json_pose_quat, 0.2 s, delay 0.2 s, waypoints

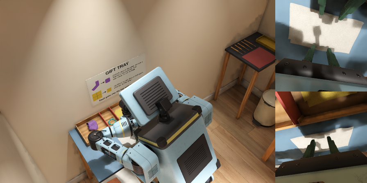R 426 7 45, -29 4 -96, -14 -99 -1, 40. L 319 24 42, 13 -1 -99, -13 -99 0, 39. Base. Camera -432 709 1623, 50 -46 -73, -69 -72 -3
{"right": {"position": [0.426, 0.007, 0.045], "rotation": [0.013, -0.987, 0.067, 0.147], "gripper": 0.040}, "left": {"position": [0.319, 0.024, 0.042], "rotation": [0.002, 0.996, -0.063, 0.064], "gripper": 0.039}, "base": [0.000, 0.000, 0.000]}

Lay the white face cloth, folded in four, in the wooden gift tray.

{"right": {"position": [0.421, 0.008, 0.019], "rotation": [0.012, -0.988, 0.063, 0.144]}, "left": {"position": [0.315, 0.023, 0.016], "rotation": [0.005, 0.996, -0.057, 0.063]}, "base": [0.000, 0.000, -0.001]}
